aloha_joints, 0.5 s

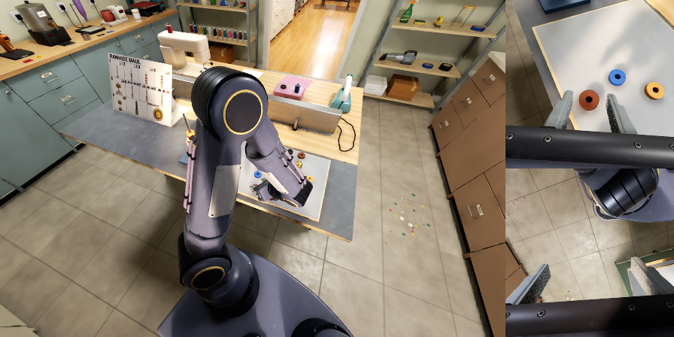R joints -32 -30 -3 103 -21 115 22, 179 -280 350, 0 0 -100, 0 100 0, 110. L joints -30 32 -9 130 -71 64 -28, 366 250 67, 21 68 -70, 95 -31 0, 45. Torso joints 505. Camera 33 43 652, 51 36 -78, 57 -82 0
[-0.529, 0.559, -0.161, 2.260, -1.241, 1.123, -0.493, 0.41, -0.567, -0.523, -0.052, 1.806, -0.364, 2.014, 0.392, 1.00, 0.505]

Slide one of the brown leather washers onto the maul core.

[-0.462, 0.672, -0.211, 2.271, -1.381, 1.017, -0.368, 0.40, -0.567, -0.523, -0.052, 1.806, -0.364, 2.014, 0.392, 1.00, 0.505]
